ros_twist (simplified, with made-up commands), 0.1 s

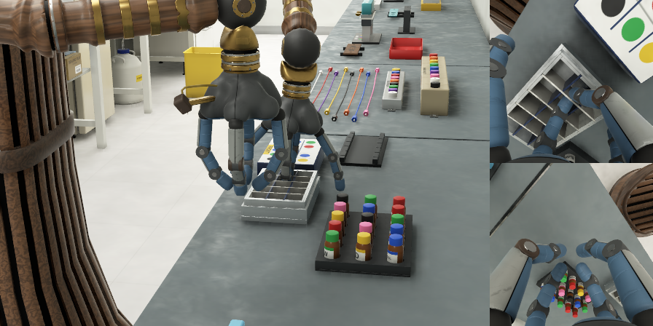R 487 -470 193, 0 0 -100, 0 100 0, 29, tips 0 -24 179, 24 0 179, 0 24 178, -24 0 178. L 516 -22 46, -10 -3 -99, 8 100 -3, 0, tips 0 8 178, 116 0 177, 0 -8 178, -115 0 177. Camera 676 -1697 625, -14 94 -31, 99 14 -2

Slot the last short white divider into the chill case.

right_twist: {linear: {x: 0.031, y: 0.070, z: -0.011}, angular: {x: 0.00, y: 0.00, z: -0.26}}
right_gripper: {position: 0.029}
right_thumb: {thumb_x: 0.000, thumb_y: 0.000, thumb_z: 0.000}
right_index: {index_x: 0.000, index_y: 0.000, index_z: 0.000}
right_middle: {middle_x: 0.000, middle_y: 0.000, middle_z: 0.000}
right_ring: {ring_x: 0.000, ring_y: 0.000, ring_z: 0.000}
left_twist: {linear: {x: 0.000, y: 0.000, z: 0.000}, angular: {x: 0.00, y: 0.00, z: 0.00}}
left_gripper: {position: 0.000}
left_thumb: {thumb_x: 0.000, thumb_y: 0.110, thumb_z: 0.060}
left_index: {index_x: 0.000, index_y: 0.000, index_z: 0.000}
left_middle: {middle_x: -0.010, middle_y: -0.160, middle_z: 0.110}
left_ring: {ring_x: 0.000, ring_y: 0.000, ring_z: 0.000}
